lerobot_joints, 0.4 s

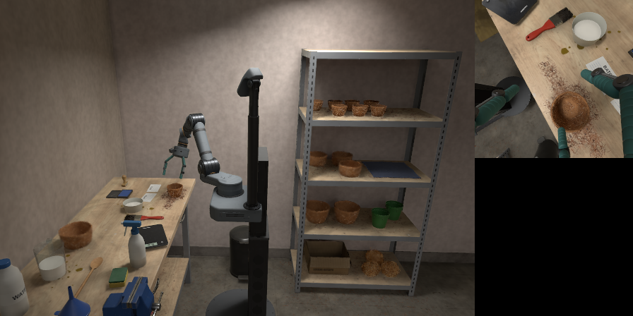R joints 36 24 29 99 0 83 -16, 430 -294 152, 19 42 -89, 96 12 27, 128. Torso joints 802. Base. Camera -49 1771 1006, 4 -94 -33, -100 -4 0
{"j1.pos": 36.4, "j2.pos": 23.9, "j3.pos": 29.5, "j4.pos": 99.3, "j5.pos": -0.1, "j6.pos": 82.8, "j7.pos": -16.4, "grip.pos": 100, "t1.pos": 801.7, "forward.pos": 0.0, "left.pos": 0.0, "turn_left.pos": 0.0}

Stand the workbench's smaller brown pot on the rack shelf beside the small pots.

{"j1.pos": 42.4, "j2.pos": 22.0, "j3.pos": 42.6, "j4.pos": 83.5, "j5.pos": 0.3, "j6.pos": 87.5, "j7.pos": -12.2, "grip.pos": 100, "t1.pos": 801.8, "forward.pos": 0.0, "left.pos": 0.0, "turn_left.pos": 0.0}
